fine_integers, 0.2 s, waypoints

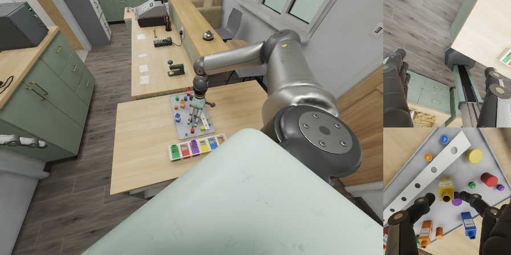R 491 -395 942, -2 3 -100, -49 87 4, 41, tips 0 -30 145, 23 102 129, 0 28 146, -23 98 133. L 491 268 1253, 0 0 -100, 0 -100 0, 126, tips 0 76 145, 23 -74 147, 0 -74 147, -23 -74 147. Base. Head -38 57. Camera 110 -44 1578, 43 -34 -84, -62 -79 0
49099,-39514,94159,7859,-30270,-584,4059,0,-2996,14484,2303,10243,12911,0,2833,14632,-2303,9805,13314,49088,26841,125325,-31414,1,40,12610,0,7574,14486,2303,-7404,14655,0,-7404,14655,-2303,-7404,14655,0,0,0,-6631,9943

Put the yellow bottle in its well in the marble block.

49151,-39441,92592,8095,-30208,-555,4055,0,-3036,14480,2303,10251,12902,0,2869,14626,-2303,10311,12839,49109,26892,125288,-31419,-1,27,12610,0,7574,14486,2303,-7404,14655,0,-7404,14655,-2303,-7404,14655,-21,19,5,-6624,9940
